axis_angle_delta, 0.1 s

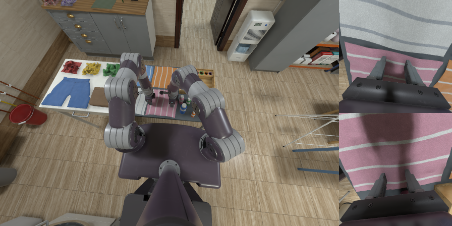R 430 23 835, 0 0 -100, 100 1 0, 51. L 432 206 836, 1 0 -100, 100 -1 1, 51. Base. Camera -1 7 1710, 36 3 -93, 9 -100 0

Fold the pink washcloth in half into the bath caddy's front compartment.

right position: -0.1 0.0 -0.2
left position: 0.0 0.0 -0.2
base: 0.0 0.0 0.0
